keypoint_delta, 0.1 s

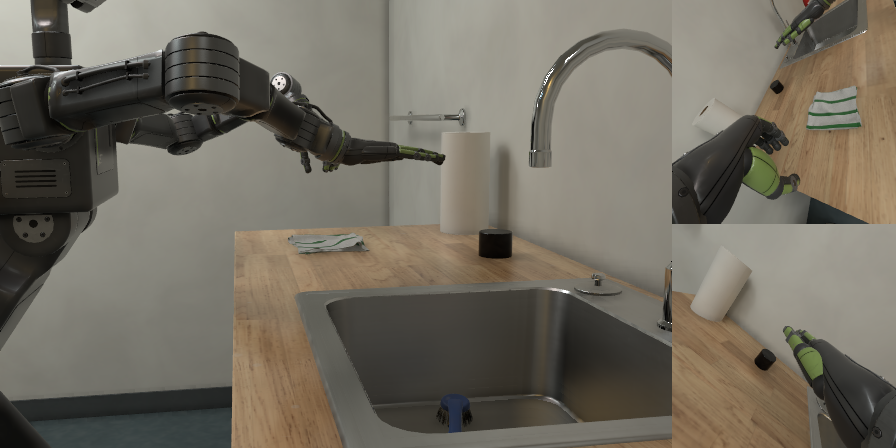R 105 136 1240, 45 88 17, 83 -48 29, 26, tips 55 104 75, 26 143 97, 4 147 108, -17 145 98, -40 124 84. L -45 110 1625, 6 100 -6, -74 8 67, 46, tips 15 -16 124, 21 -77 126, 4 -77 125, -12 -78 121, -28 -80 109. Camera 1174, 0 15 99, 100 1 0

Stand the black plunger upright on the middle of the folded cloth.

R504502502505497501497501499t501500500i500500500m500500500r500500500l500501499 L500500500503500497497500503t500500500r500500500l500500500
